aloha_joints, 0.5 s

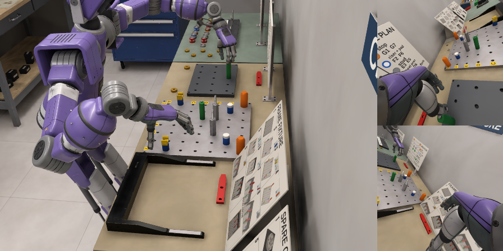R joints 20 59 36 114 90 -91 -20, 388 -383 244, 14 10 -98, 81 56 17, 96, tips 15 -12 123, 21 106 124, 4 106 125, -13 107 122. L joints 105 75 -98 77 123 -58 -59, 489 416 119, 0 0 -100, -65 76 0, 35, tips 15 -22 124, 24 -72 126, 6 -71 125, -10 -40 66. Torso joints 494. Base. Camera 626 -1335 924, -15 82 -55, 99 15 -6
[1.836, 1.308, -1.703, 1.344, 2.154, -1.010, -1.031, 0.37, 0.015, -0.022, 0.124, 0.024, -0.072, 0.126, 0.006, -0.071, 0.125, -0.010, -0.040, 0.066, 0.346, 1.031, 0.623, 1.991, 1.572, -1.588, -0.350, 1.00, 0.015, -0.012, 0.123, 0.021, 0.106, 0.124, 0.004, 0.106, 0.125, -0.013, 0.107, 0.122, 0.494, 0.000, 0.000, 0.000]

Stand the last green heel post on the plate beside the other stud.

[1.764, 1.262, -1.695, 1.153, 2.223, -1.007, -1.131, 0.36, 0.015, -0.022, 0.124, 0.024, -0.072, 0.126, 0.006, -0.072, 0.125, -0.010, -0.040, 0.065, 0.342, 1.028, 0.619, 1.990, 1.568, -1.587, -0.353, 1.00, 0.015, -0.012, 0.123, 0.021, 0.106, 0.124, 0.004, 0.106, 0.125, -0.013, 0.107, 0.122, 0.496, 0.000, 0.000, 0.000]
